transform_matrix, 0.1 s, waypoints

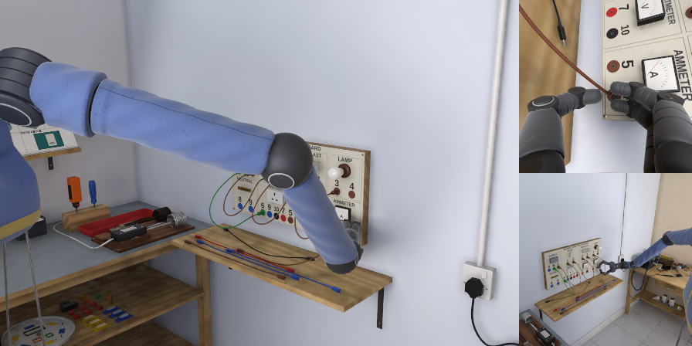R 861 -790 925, 95 18 -24, 28 -19 94, 13, tips 0 -17 159, 15 16 160, -15 19 160. Base. Camera -831 -1059 1577, 92 31 -24, 32 -95 -1
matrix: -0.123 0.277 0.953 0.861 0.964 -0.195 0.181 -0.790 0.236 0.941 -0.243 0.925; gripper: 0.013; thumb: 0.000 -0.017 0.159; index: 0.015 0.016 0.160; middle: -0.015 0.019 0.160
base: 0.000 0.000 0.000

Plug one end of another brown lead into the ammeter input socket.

matrix: -0.128 0.278 0.952 0.862 0.964 -0.189 0.185 -0.789 0.232 0.942 -0.243 0.925; gripper: 0.007; thumb: 0.000 -0.014 0.159; index: 0.015 0.013 0.160; middle: -0.015 0.018 0.160
base: 0.000 0.000 0.001
